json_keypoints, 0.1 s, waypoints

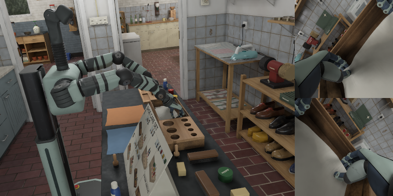R 665 -37 29, 0 0 -100, 100 -1 0, 22, tips 13 22 104, 17 56 105, 4 57 105, -10 57 102. L 673 140 23, 3 -1 -100, -100 2 -3, 4, tips 13 -33 103, 17 -50 105, 3 -49 105, -11 -45 102. Base. Camera 300 -1311 728, 14 91 -39, 98 -18 -8
{"right": {"points": [665.8, -36.8, 149.0, 644.2, -36.2, 29.1, 686.4, -36.8, 28.9], "thumb": [12.9, 21.9, 104.4], "index": [17.5, 56.3, 105.3], "middle": [3.7, 57.2, 104.9], "ring": [-10.2, 57.1, 102.0]}, "left": {"points": [669.1, 140.9, 142.8, 660.8, 140.3, 22.5, 684.7, 139.8, 23.3], "thumb": [13.1, -33.1, 103.3], "index": [17.2, -50.1, 104.8], "middle": [3.1, -49.1, 104.6], "ring": [-10.9, -45.0, 101.7]}, "base": [0.0, 0.0, 0.000]}

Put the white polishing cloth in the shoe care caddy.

{"right": {"points": [665.5, -36.6, 153.7, 643.9, -35.8, 33.7, 686.9, -36.5, 33.7], "thumb": [12.5, 21.3, 104.6], "index": [17.6, 57.6, 105.3], "middle": [3.7, 57.2, 104.8], "ring": [-10.3, 57.0, 102.3]}, "left": {"points": [670.7, 141.3, 148.1, 659.3, 141.1, 27.9, 686.3, 140.4, 28.4], "thumb": [13.1, -29.9, 104.3], "index": [17.2, -50.4, 104.8], "middle": [3.1, -48.6, 104.1], "ring": [-10.9, -44.8, 101.6]}, "base": [-0.2, 0.2, 0.000]}
